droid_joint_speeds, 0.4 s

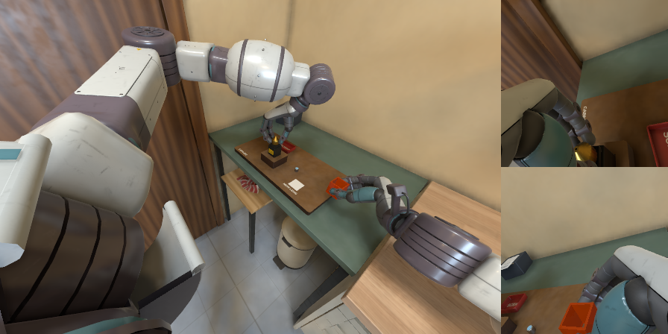R joints 105 35 -93 126 20 -50 134, 616 176 94, 1 82 -57, 100 -1 1, 34, tips 22 29 153, 29 83 154, 6 83 154. L joints 143 64 -118 110 83 -114 155, 616 471 118, 1 -1 -100, 42 -91 2, 19, tips 21 -37 152, 34 -75 154, 9 -78 154. Torso joints 428. Base. Camera 190 68 479, 45 60 -66, 80 -60 0

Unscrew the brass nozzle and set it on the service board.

[0.01, 0.00, 0.00, 0.00, 0.00, 0.00, 0.00, 0.84, 0.000, 0.000, 0.000, 0.000, 0.000, 0.000, 0.000, 0.000, 0.000, 0.11, -0.09, -0.18, -0.16, 0.33, 0.02, 0.42, 0.96, 0.000, 0.000, 0.000, 0.000, 0.000, 0.000, 0.000, 0.000, 0.000, -0.002, 0.000, 0.000, 0.000]
